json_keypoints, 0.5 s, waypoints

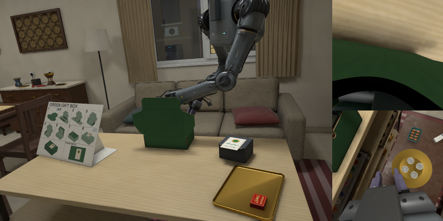R 267 -102 52, 51 -1 -86, -2 -100 0, 36. L 507 89 19, 12 17 -98, 82 -57 0, 77. Base. Camera 745 1258 545, -23 -93 -29, -96 27 -10
{"right": {"points": [206.4, -101.2, 156.0, 267.7, -74.5, 52.6, 266.4, -130.1, 52.4]}, "left": {"points": [493.3, 68.3, 136.4, 547.2, 61.4, 19.0, 467.8, 116.4, 19.0]}, "base": [0.0, 0.0, 0.000]}

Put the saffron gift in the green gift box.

{"right": {"points": [206.7, -101.1, 156.1, 268.0, -74.4, 52.7, 266.8, -130.0, 52.5]}, "left": {"points": [492.2, 67.2, 185.1, 546.5, 60.0, 67.7, 466.3, 115.6, 67.7]}, "base": [0.1, -0.1, 0.000]}
